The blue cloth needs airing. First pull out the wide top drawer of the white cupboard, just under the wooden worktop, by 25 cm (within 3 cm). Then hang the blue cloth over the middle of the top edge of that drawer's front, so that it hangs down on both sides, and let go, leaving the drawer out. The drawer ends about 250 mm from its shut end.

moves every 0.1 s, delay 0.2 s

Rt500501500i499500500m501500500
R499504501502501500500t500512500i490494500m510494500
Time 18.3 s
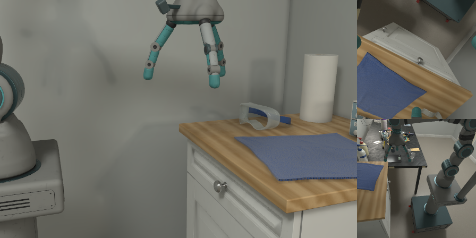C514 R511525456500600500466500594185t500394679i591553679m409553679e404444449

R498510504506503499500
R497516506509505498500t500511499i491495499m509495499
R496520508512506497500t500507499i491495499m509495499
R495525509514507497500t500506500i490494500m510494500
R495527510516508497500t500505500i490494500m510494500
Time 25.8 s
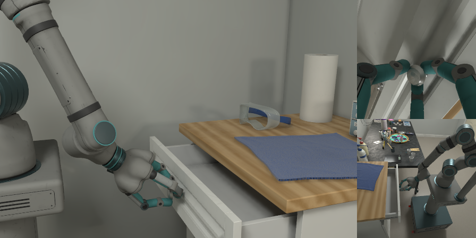C514 R496606474570564532563424514019t500477678i516508677m486510676e402465448

R466497488503499511500
R471497490503498511500t500521488i482491488m509488493
R477497492502498510500
R482497495502499509500t500523487i483492489m507489494
R487497497502499508500
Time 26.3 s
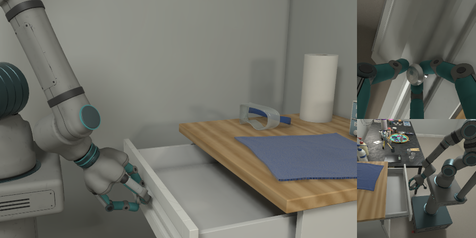C514 R476606467557574536575436513017t500475679i515506676m489507674e399455449

R491497498502499506500i484493490m505490495e502494499
R494498499502499505500e499496500
Rt501525485i484492490m504489496e501497500
hold
Rt501525485m502488496
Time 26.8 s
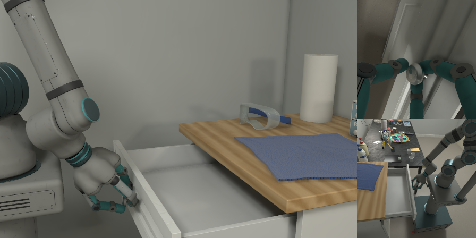C514 R470606464549578538581443513017t500474680i516505675m489506674e399452449

hold
Rt500513493i492496495m501495498
Rt500500501i500500501m500501500
Rt500498500i502501500m498501500
Rt500496500i504502500m496502500
R500498501t500492498i511507500m489507501
Rt500492498i515510502m484509503
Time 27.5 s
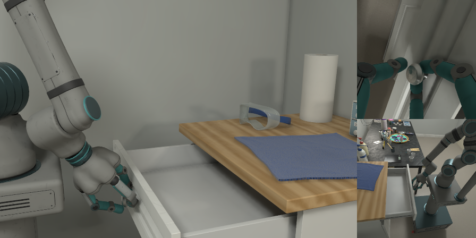C514 R470606465548579539582444513020t500472681i516506676m487507675e399452449

Rt500496499i518512503m480511504
Rt500501500i518512504m479511505
R501495497499499500500i512512503m480510505
R497488495498497501500i508510503m487509504e481495505
R496482493497495501500e466496508
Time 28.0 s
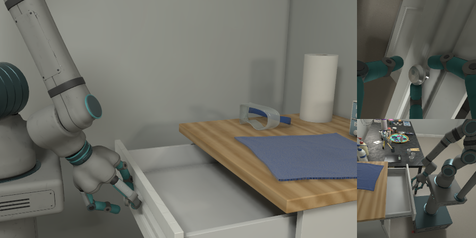C514 R469605465547579539582444513051t500465679i532516677m469516677e399451448

R497481491496494500500i497499501m498503501e457503508
R498482490496494499500i493495500m504499500e451511508
R499481489496494499500i492494499m509495499e449517508
R502475484495492497500m509495499e451520511
R507468478493489494500m507496499e458523516
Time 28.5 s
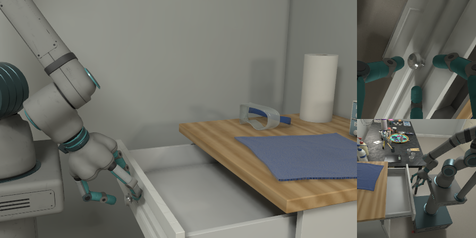C514 R467596460544581539580445524058t500466679i533520680m462522680e380452452

R511466476492486493500e473519517
R515466478491486494500e492509511
R525469484491486497500i500499500e509495496
R535472493490486499500e523487483
R543479502490488502500e532483476
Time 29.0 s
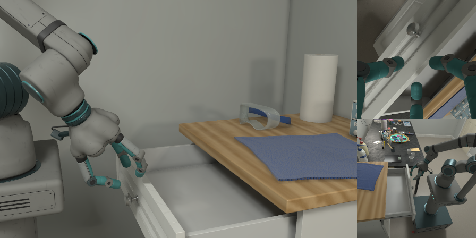C514 R473579449543582539566442549049t500466679i529518679m470517679e362462460

R547485509491490504500
R548489514491492504500
R547492516492493505500
R548493517492494505500
R548494517492494505500
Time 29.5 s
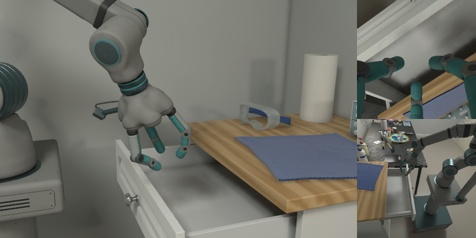C514 R496570453530590531556457570048t500466679i530517679m470517679e382453449

R547494518492494505500
R547494517492494505500
R548494517492494505500
R548494517492494505500
R546494516493494505500
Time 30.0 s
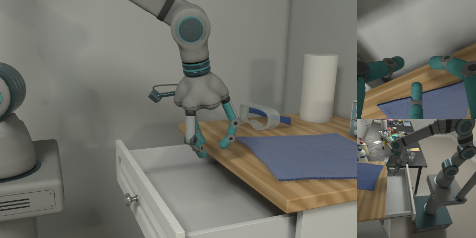C514 R522567462516597519551476582048t500466679i530517679m470517679e412451450

R543495516493494505500
R541495515493494504500
R539496515494494504500
R534496512495495503500
R526497510495497502500
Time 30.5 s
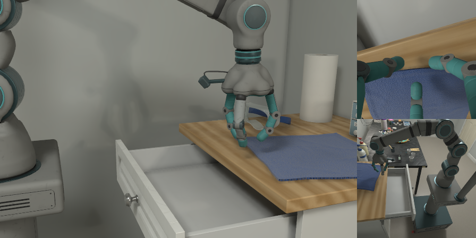C514 R546564470504600506543493590048t500466679i530517679m470517679e440459457

R516498506497498501500
hold
R501499500
hold
Rt500498500i501501500m498501500
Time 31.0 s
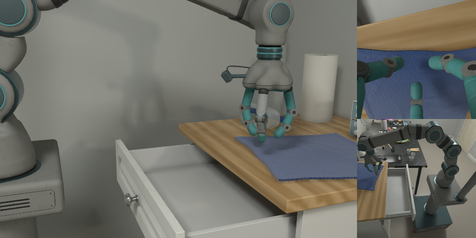C514 R556563474500600500538500592048t500466679i530517679m470517679e452466462

R502503501t500492500i506504500m494503500
R506508502
R508513502i505503500
R510515503
R510515503
R507515502
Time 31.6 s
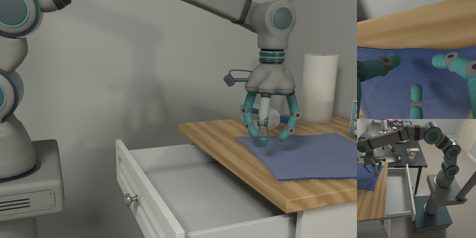C514 R558566474500600500538500592062t500459679i535520679m465520679e455468463

R504512501
R502509500
R501508500
R500507500
R500504500
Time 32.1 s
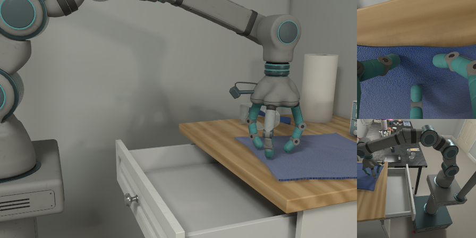C514 R561573475500600500538500592063t500459679i536521679m465520679e459472464

Rm499501500
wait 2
Rt500505500i496498500m504498500
hold
Rt500505500i496498500
Rt500505500i496498500m504497500
Rt500505500i496498500m504497500
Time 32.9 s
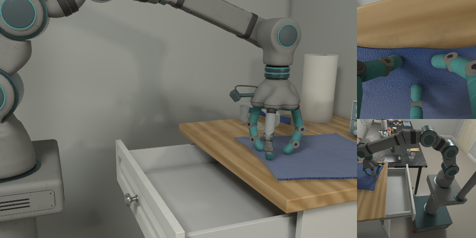C514 R562575475500600500538500592056t500463679i533519679m467519679e459473464

Rt500505500i496498500m504497500
Rt500505500i496498500m505498500
Rt500505500i496498500m505498500
Rt500505500i496498500m505498500
Rt500505500i496497500m505497500
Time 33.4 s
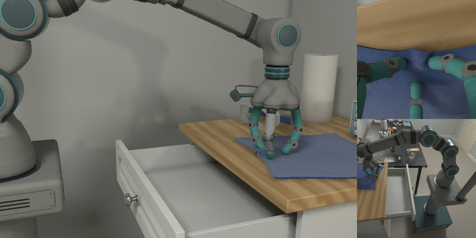C514 R562574475500600500538500592044t500470679i528516679m472516679e459473464

Rt500505500i496497500m505497500
Rt500505500i496497500m505497500
Rt500505500i496498500m505497500
Rt500505500i495498500m505497500
Rt500505500i495498500m505497500
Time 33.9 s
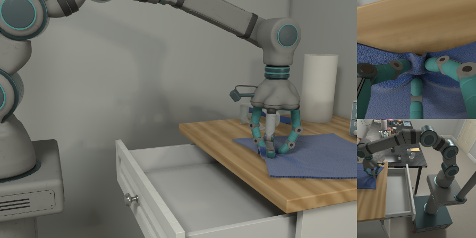C514 R562574475501600500538500592030t500477679i523513679m478513679e459473464

Rt500505500i495497500m505497500
Rt500505500i495497500m505497499
Rt500505500i495497500m506496499
Rt500505500i495497500
Rt500506500i495497500m505497500
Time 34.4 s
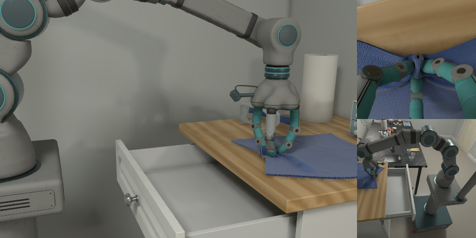C514 R562574475501600500538500592015t500485679i516510679m484509679e459473464

Rt500506499i495497499m506496499
Rt500502499i494496499m502499499
Ri493496498
Rt500509495i490494494m510493494
Rt500518491i481489487m520488487
Rt500525486i473484479m529483479
Rt500524486i473484479m528483479
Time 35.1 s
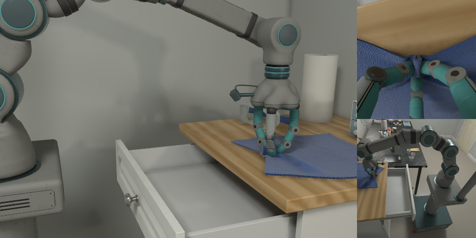C514 R562574475501600500538500592008t500488680i512507680m488508680e459473464

R499503500
R498501500
R497495500i473483479
R495488499
R491480499
R486476500500498500500
R479475503500497501500
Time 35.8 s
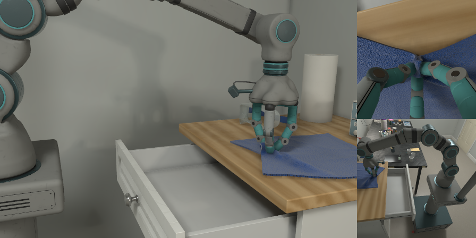C514 R560571475500600500538500592005t500490679i511508680m489508679e458471464

R474476504500496501500
R471477505500495500500
R472478505500496500500
R476481504500496501500
R481486503500497501500
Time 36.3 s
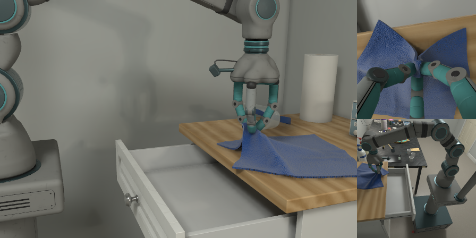C514 R547558477501600500532499595005t500490679i511508680m489508679e445462462

R490493502
hold
hold
hold
hold
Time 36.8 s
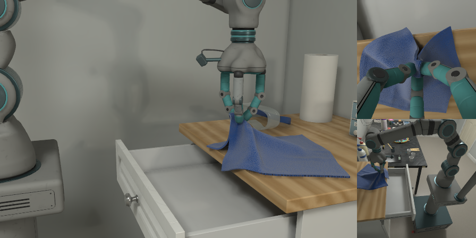C514 R541553478500600500529500596005t500490679i511508680m489508679e437457461

R490498499500499500500
R480496500500498500500
R473495500500497500500
R469496500500497501500
R466494500500497500500
R463493500500497500500
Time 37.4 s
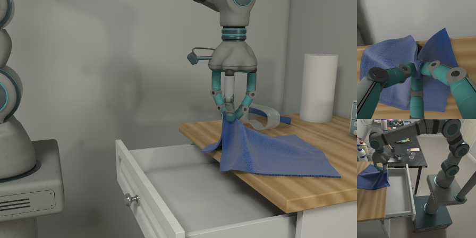C514 R533552478500600500526500596005t500490679i511508680m489508679e431455459

R460493499500497501500
R457495497500497501500
R456495495500497501500
R456496493
R456497490500499501500
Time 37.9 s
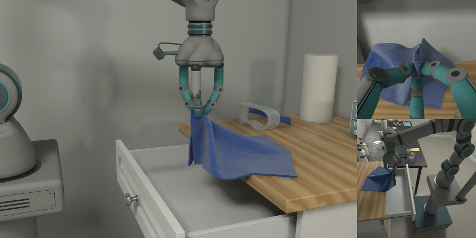C514 R512549477501600501521499598005t500490679i511508680m489508679e411450453

R457498489
R458498487
R458500486
R459505486
R462511487
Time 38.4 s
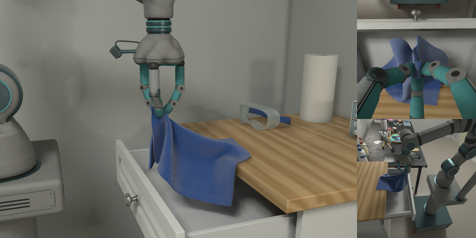C514 R488548472501600501519499598005t500490679i511508680m489508679e388450442

R469520489
R475527491
R479529492
R479528493
R479527493
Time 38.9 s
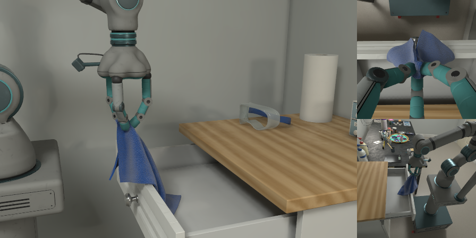C514 R469556465500600501519499598005t500490679i511508680m489508679e371455433

R479528493
R481529493
R483530494500499500500e491514492
R487532495e493519493
R490532497e498517496
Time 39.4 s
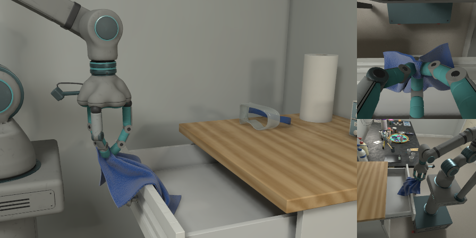C514 R458572461500600501519499598005t500490679i511508680m489508679e365460428

R494531498e505509501
R497528499
R499524500
R501521500
R501517500
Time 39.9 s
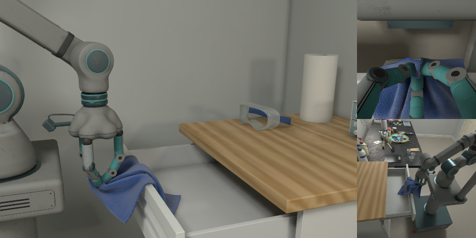C514 R453589459500600500518500598005t500490679i511508680m489508679e366466428

R501513500
hold
R500501500
hold
R500500500
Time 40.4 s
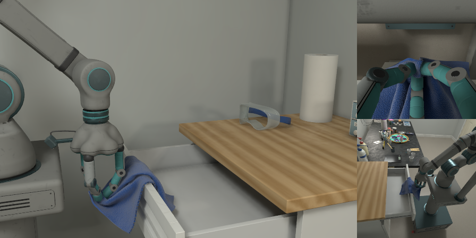C514 R454598459500600501518500598005t500490679i511508680m489508679e372464431

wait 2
Rt500517489i479486483m522486484
Rt500501495i495495492m506495493
Rt500485499i510504498m490505498
Rt500483500i514507500m486507500
Rt500482502i515508502m484509502
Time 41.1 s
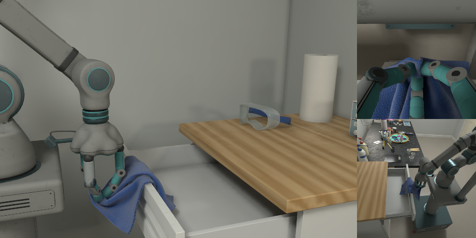C514 R454598459500600501518499598006t500489679i511508679m489507679e371464431

Rt500491501i509505502m491505502
Rt500498501i503501501m497502501
Rt500501500
R499492500i499499500m501500500
R499481500
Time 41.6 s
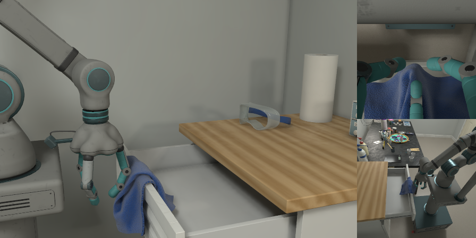C514 R454598459500600501518499598041t500469679i526515679m474515679e371464431

R500470500
R500462500
R502456500
R505451501
R507449502
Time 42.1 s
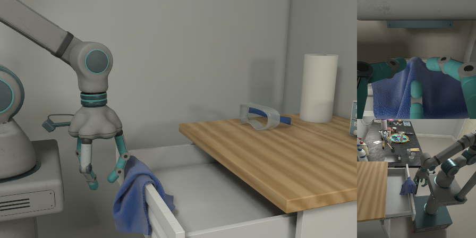C514 R454586459501600501518499598039t500471679i525514679m475515679e363466426

R508448503e496500499
R509451503
R509455503
R507463503
R506471502
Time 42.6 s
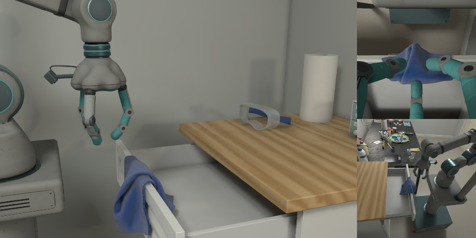C514 R457558461501600501518499598039t500471679i525514679m475515679e358467424

R504483501
R501493500
R500499500
hold
hold
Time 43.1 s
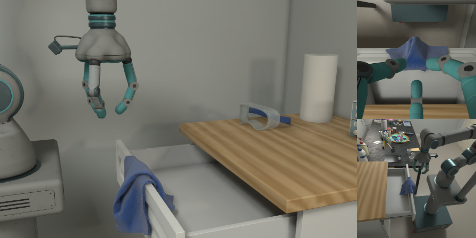C514 R460545461500600501518499598039t500471679i525514679m475515679e359464425

hold
hold
hold
hold
hold
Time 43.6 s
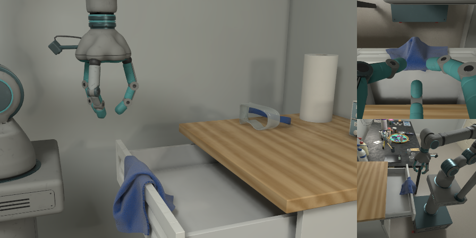C514 R460545461500600501518499598039t500471679i525514679m475515679e359464425

hold
hold
hold
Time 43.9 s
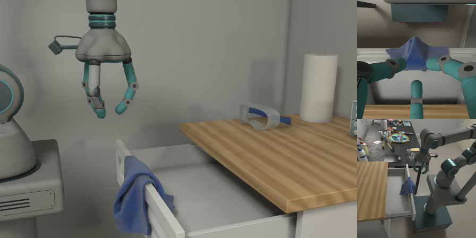C514 R460545461500600501518499598039t500471679i525514679m475515679e359464425

hold
hold
hold
hold
hold
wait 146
done
